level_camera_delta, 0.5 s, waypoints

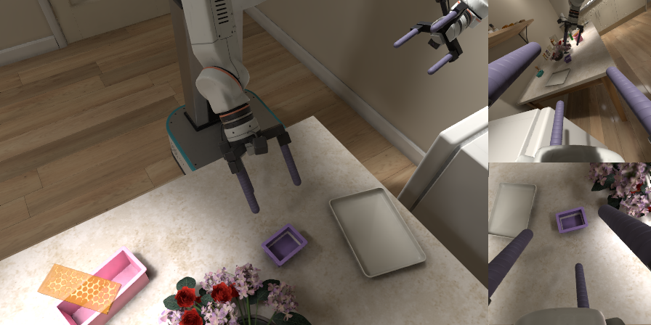R 55 641 407, 37 73 -57, -41 -42 -81, 116. L 461 564 799, -75 7 -65, -60 34 73, 116. Camera 769, 1 80 60, 100 -1 0

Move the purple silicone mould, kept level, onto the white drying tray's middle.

R551567418530501511500 L500500500500500500500
